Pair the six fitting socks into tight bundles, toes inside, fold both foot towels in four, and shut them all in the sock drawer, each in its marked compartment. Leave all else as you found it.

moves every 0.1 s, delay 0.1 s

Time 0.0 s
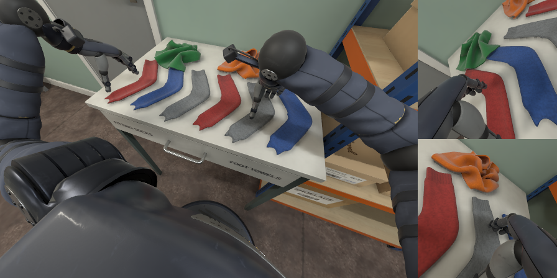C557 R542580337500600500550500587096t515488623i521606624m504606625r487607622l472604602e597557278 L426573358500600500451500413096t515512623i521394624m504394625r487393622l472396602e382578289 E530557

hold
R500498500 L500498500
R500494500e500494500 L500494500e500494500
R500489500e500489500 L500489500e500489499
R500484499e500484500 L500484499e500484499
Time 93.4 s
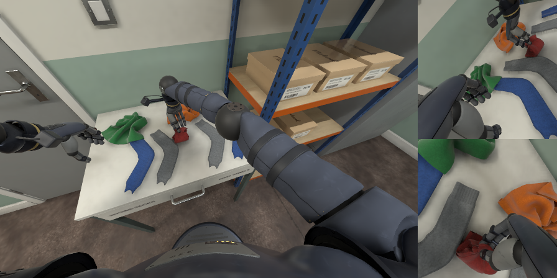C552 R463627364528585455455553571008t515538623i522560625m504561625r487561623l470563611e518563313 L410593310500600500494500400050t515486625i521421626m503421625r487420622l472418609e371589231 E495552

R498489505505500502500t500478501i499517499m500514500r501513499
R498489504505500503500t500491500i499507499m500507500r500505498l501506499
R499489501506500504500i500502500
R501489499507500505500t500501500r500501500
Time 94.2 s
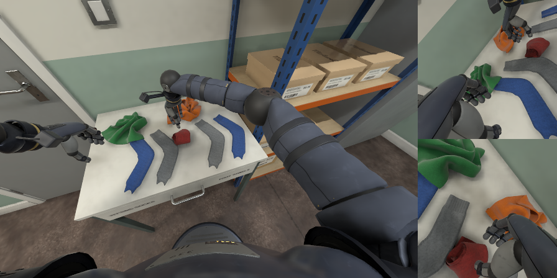C552 R463618364518595473450532580040t515519624i521574625m504574625r487575622l472577609e539558322 L410593310500600500494500400050t515486625i521421626m503421625r487420622l472418609e371589231 E495552

R504490494506500504500
R504491494505500504500
R504493494505500503500
R502496496
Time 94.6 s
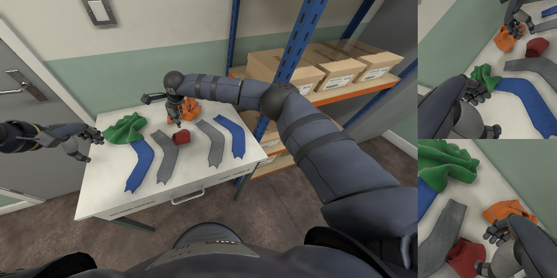C552 R464614362512598482448522583040t515519624i521574625m504574625r487575622l472577609e548556323 L410593310500600500494500400050t515486625i521421626m503421625r487420622l472418609e371589231 E495552

R501498498
hold
hold
R500499500
R500495500e500496500 L500494500e500496500
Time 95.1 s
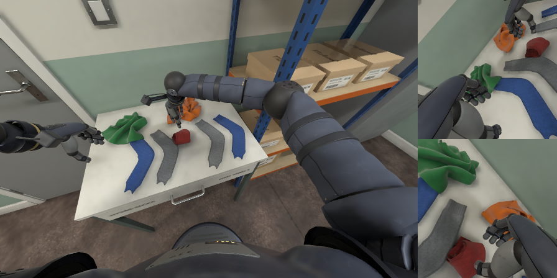C552 R465614362512598482448522583040t515519624i521574625m504574625r487575622l472577609e548556323 L410593310500600500494500400050t515486625i521421626m503421625r487420622l472418609e371589231 E495552

R500487500e501488500 L500486500e500487500
R500480500e501480500 L500480500e500480499
R500477500e501477500 L501477499e500478499
R500478500e501478500 L501478499e500479499
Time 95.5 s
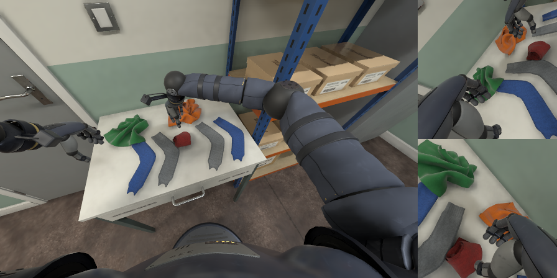C552 R465613362512598482448522583040t515519624i521574626m504574625r487575622l472577609e548556323 L410592310500600500494500400050t515486625i521421626m503421625r487420622l472418609e371588231 E495552

R500483500e501483500 L500484500e500483499
R500492500e501491500 L500492500e500492499
hold
hold
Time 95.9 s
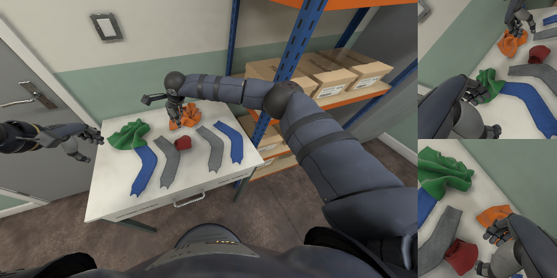C552 R465614362512598482448522583040t515519624i521574625m504574625r487575622l472577609e548556323 L410593310500600500494500400050t515486625i521421626m503421625r487420622l472418609e371589231 E495552

hold
hold
R496500500501499501500t500497500i500503500m500503500r500503500l500503500 L507506501t500501500i500499500m501499500r500499500
R492501500502498502500 L514513502501501500500
R490503500502498501500 L517516503m500499500
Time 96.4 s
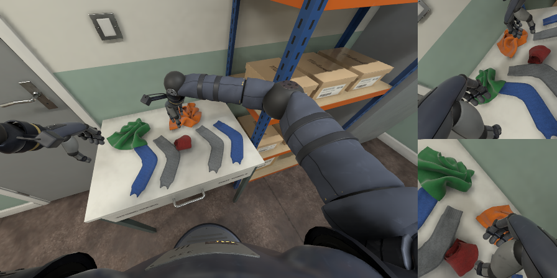C552 R463614362511598483447520582043t515518624i521576626m504576625r487577622l472579609e547556323 L412595311500600500494500400051t515486625i521420625m504420625r487420622l472418609e372590231 E495552

R489504500502497501500 L518517503
R488505499502497502500 L519519502
R488506499502497502500 L519520501501500500500
R488508499502497502500 L520520501
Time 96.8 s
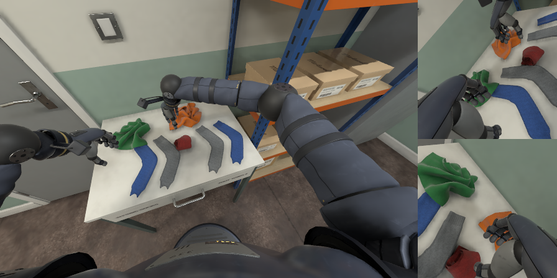C552 R458616362510599486443517580046t515516624i521577626m504577625r487578622l472580609e544558323 L420603312500600500493500400052t515487625i521420625m504420625r487419622l472418609e373593232 E495552

R488509500502497502500 L520522501
R488511500502496502500 L520523501501500500500
R488512500502496502500 L520523501
R488513499502497502500 L520523500
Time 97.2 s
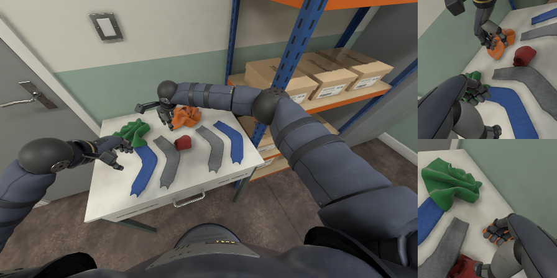C552 R453620362508599490438513578046t515516624i521577626m504577625r487578622l472580609e540561322 L429612312500600502493502400052t515487625i521420625m504420625r487419622l472418609e378599234 E495552

R488514499503497502500 L520524499501501500500
R488515498503496502500 L519524498
R489515498502496502500 L518524498
R489516498503496502500 L518524499
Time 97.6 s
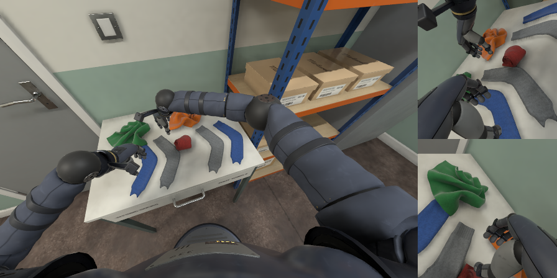C552 R447627361505600493434509574046t515516624i521577625m504577625r487578622l472580609e536565320 L437623312500600503492503400052t515487625i521420625m504420625r487419622l472418609e383607233 E495552

R489517499503497502500e492516495 L517524498501500500500
R490516499502497502500e495521493 L516523497
R490516498502497502500 L516523497
R491517498502498502500 L515522496501500499500
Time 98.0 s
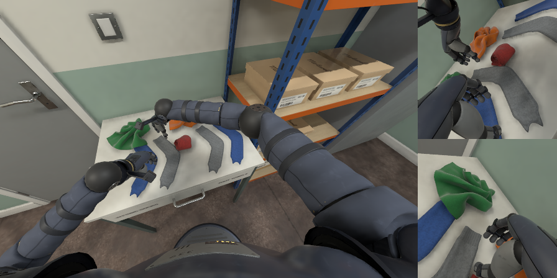C552 R443634361503600497430504571046t515516624i521577626m504577625r487578622l472580609e533572318 L444634311500600503492503400052t515487625i521420625m504420625r487419622l472418609e389613231 E495552

R492518498502500502500 L514521493
R493520498502500502500 L513520491
R493520498 L512519491
R494520499501500501500 L511518491
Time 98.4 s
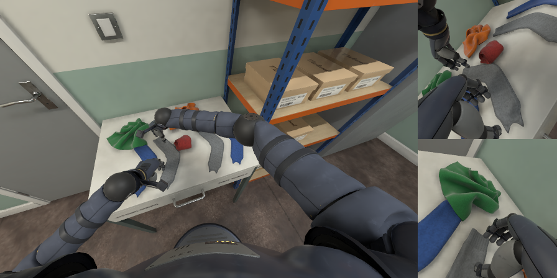C552 R439642360500600499429501570046t515516624i521577625m504577625r487578622l472580609e529577315 L451643308500600504492504400052t515487625i521420625m504420625r487419622l472418609e394617226 E495552

R495518499502500501500 L509516491
R497511499501500501500 L505509494
L502503498501500500500
hold
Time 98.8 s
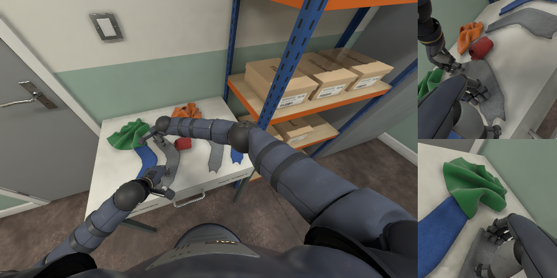C552 R437648360499600501429499570046t515516624i521577625m504577625r487578622l472580609e527580313 L454648305500600504492504400052t515487625i521420625m504420625r487419622l472418609e396618222 E495552

hold
hold
R500500500 L500500500498500500500
R500501500 L500502500
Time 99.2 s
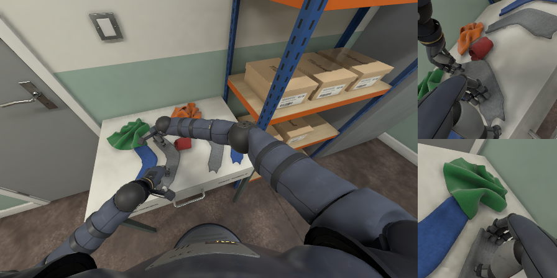C552 R437648360499600501429499570046t515516624i521577626m504577625r487578622l472580609e527580313 L454649305501600503492503400052t515487625i521420625m504420625r487419622l472418609e396618223 E495552

R500502500 L500503501498500501500
R501502500 L500503500
R500502500 L501502500500500500500
L500503500
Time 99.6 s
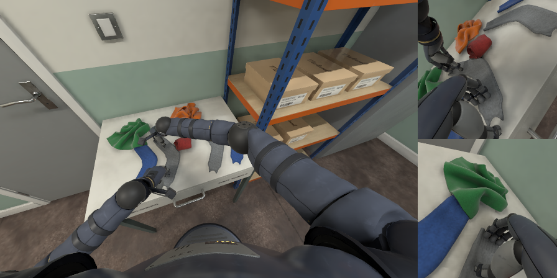C552 R437649360499600501429499570046t515516624i521577625m504577625r487578622l472580609e527580313 L454649306500600502492502400052t515487625i521420625m504420625r487419622l472418609e396618223 E495552

R500501500 L500503500
hold
hold
Rt500505500i500496500m500496500r500496500l500496500 Lt501496500i500504500m500504500r500504500l500504500
R501501500t500506500i500495500m500495500r500495500l500495500 L500503501t501495500i500505500m500505500r500505500l500505500
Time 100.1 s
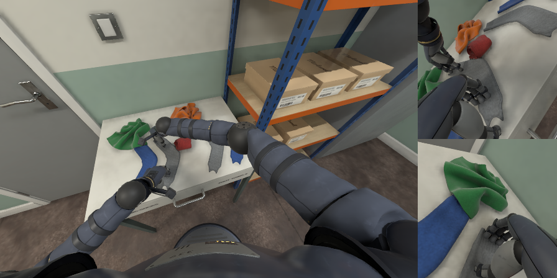C552 R437649360499600501429499570044t515517624i521576626m504576625r487577622l472579609e527580313 L454649306500600502492502400051t514487625i521421626m504421625r487420622l472419609e396618224 E495552

R502502499i500495500m500495500r500495500l500495500 L500503502i500505500m500505500r500505500l500505500
R502502499t500504500i500495500m500495500r500494500l500495500 L500503503t501495500i500505500m500505500r500505500l500505500
R502503499t500504500i500495500m500495500r500494500l500495500 L500502503t500495500i500505500m500505500r500505500l500505500
R501503499t500504500i500494500m500495500r500494500l500495500 L500502503t500495500i500506500m500505500r500506500l501505500
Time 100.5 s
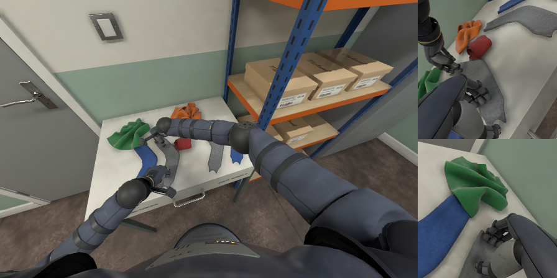C552 R437649359499600501429499570032t515522624i521570626m504569625r487569622l472572609e528580314 L454649307500600502492502400042t515484625i521427626m504428625r487427622l472426609e397619224 E495552

R502503499t500504500i500494500m500495500r500494500l501495500 L500502503t500495500i500506500m500505500r500506500l501505500
R502503499t500504500i500494500m500495500r500494500l501495500 L500503503t500494500i500506500m500505500r500506500l500505500
R502503499t500505500i500494500m500495500r500494500l500495500 L500503503t500494500i500506500m500505500r500506500l500505500
R502503498t500505500i500494500m500495500r500494500l500495500 L500503503t500493500i500506500m500505500r500506500l500505500
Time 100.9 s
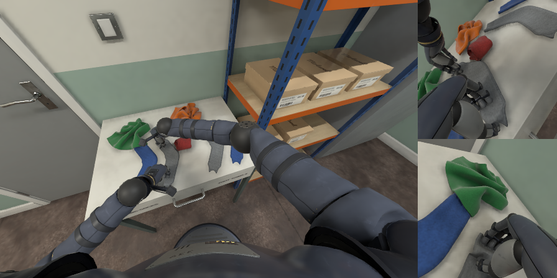C552 R438649359499600501429499570021t515526624i521562626m504563625r487562622l473565609e529581314 L454649308500600503492503400031t515480625i521434626m504434625r487435622l472432609e397619226 E495552

R502503499t500505500i500494500m500495500r500494500l500495500 L500503503t500492500i500506500m500505500r500506500l500505500
R502503499t500505500i500494500m500495500r500494500l500495500 L500503503t500492499i500507499m500505500r500506500l500505500
R502504499t500505500i500494500m500495500r500494500l500495500 L500503503t500492499i500507499m500505500r500506500l500505500
R502504499t500506500i500493500m500495500r500494500l500495500 L500503503t500493500i500506500m500505500r500506500l500505500
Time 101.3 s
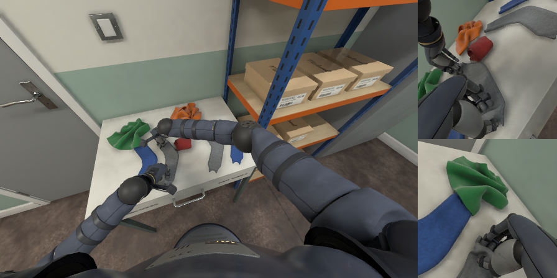C552 R439649358499600501429498570009t515531625i521555626m504556625r487554622l472559609e530581314 L454649309500600503492503400016t515472624i521441625m504441625r487443622l472439609e397620226 E495552

R502504498t500506500i500493499m500495500r500494499l500495500 L500502503t500495500i500505500m500505500r500506500l500506500
R502504498t500507500i500494499m500495500r500495499l500495500 L500503502t500495500i500505500m500505500r500506499l500506500
R503504499t500507500m500495500l500495500 L500504502t500494500i500506500m500505500r500506499l500506500
R503504499m500494500l500495500 L500503502t500494500i500506500m500505500r500505500l500506500
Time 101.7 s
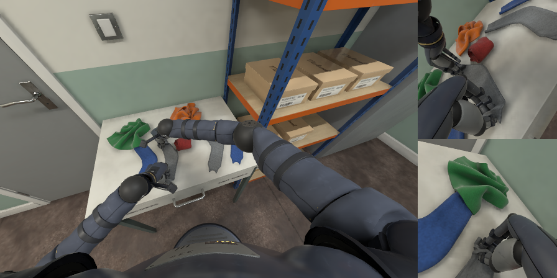C552 R440649357499600501429498570000t515536625i522551626m504551626r487548621l472552609e531580315 L454649310500600503492503400003t515466625i521448626m504447625r487450621l472446609e398620227 E495552

R503504499t502516494i498490496m501496498 L500504502t500493500i500506499m500505500
Rt503530487i497482492m501492495 L500504503t501492499m500505500
R501503500t505539479i497476488m501489493 L500504503t501490499
Li500501500m500501500
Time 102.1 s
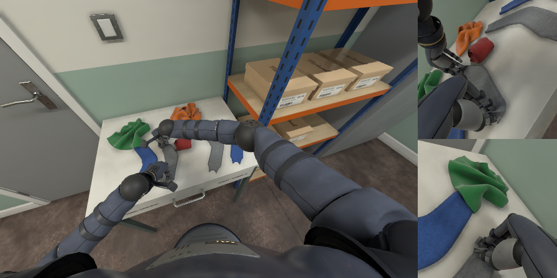C552 R440649357499600501429498570000t515539625i522551626m504549626r487547621l472549609e532581315 L454649311500600503492503400000t514465626i521451625m504452626r487453622l472451609e398620229 E495552

L499503502t502479493i499508497m501504497
R500504500 Lt504466485i498516493m501509495
Lt506457477i497521489m501512493
Lt506458478
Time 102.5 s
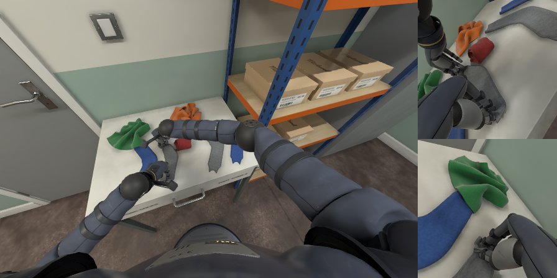C552 R440649357499600501429498570000t515539625i522551626m506550626r487547621l472549609e532581315 L454649312500600503492502400000t514462626i521450625m504451626r487453622l472451609e398620229 E495552

L500503500
hold
hold
hold
R500497501 L500497500
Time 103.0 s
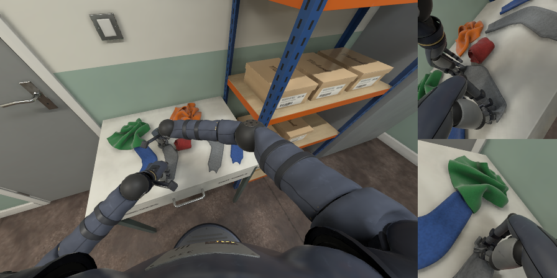C552 R440649357499600501429498570000t515539625i522551626m506550626r487547621l472549609e532581315 L454649312500600503492503400000t515462626i522450626m507450626r487453622l472451609e398620229 E495552

R500491501e502501501 L500491501
R499486502e503502500 L500485502
R500484501e502498502 L500483501
R500482501e503493503 L500482502
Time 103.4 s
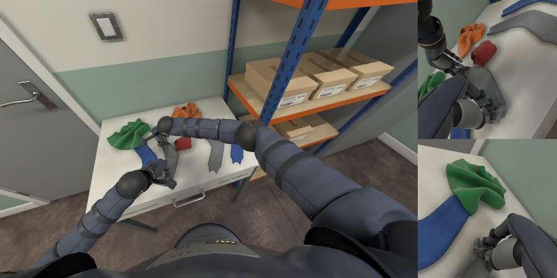C552 R440644357499600501429499570000t515539625i522551626m506550626r487547621l472549609e534580315 L454644312500600502492502400000t515462626i522450626m507450626r487453622l472451609e398620231 E495552

R500481502 L500482502
R500481503 L500481502
R500481503 L501481502
R503481502 L503481503
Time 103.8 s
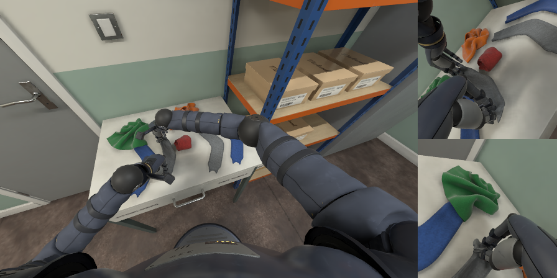C552 R440636358499600501429499570000t515539625i522551626m506550626r487547621l472549609e535576317 L454636313500600503492503400000t515462626i522450626m507450626r487453622l472451609e398620236 E495552

R505481503 L505482503
R506482504 L506482504
R508483505 L508483505
R509484504 L509484504
